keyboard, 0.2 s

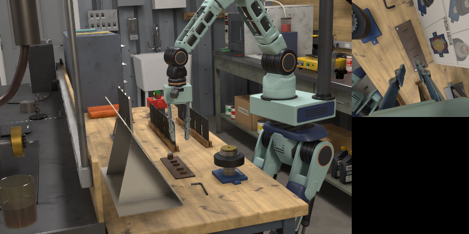R -8 466 1593, 0 100 0, -99 0 -13, 36. Base. Camera 1419, -1 24 97, 100 5 0

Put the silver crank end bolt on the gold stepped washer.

> a26 f12 w25 q7
